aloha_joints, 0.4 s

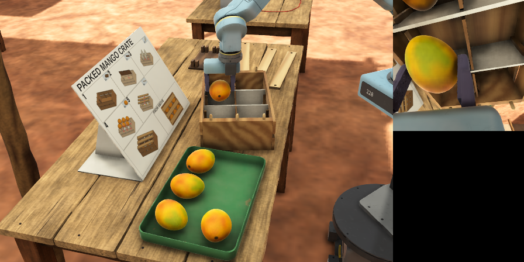R joints 27 49 21 87 -38 57 -80, 622 -154 118, -1 -2 -100, -92 39 1, 64. Torso joints 531. Camera 1093 902 708, -27 -80 -54, -94 35 -4
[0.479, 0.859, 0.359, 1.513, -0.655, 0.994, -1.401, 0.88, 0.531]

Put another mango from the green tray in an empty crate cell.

[0.473, 0.890, 0.350, 1.518, -0.656, 0.948, -1.376, 0.87, 0.531]
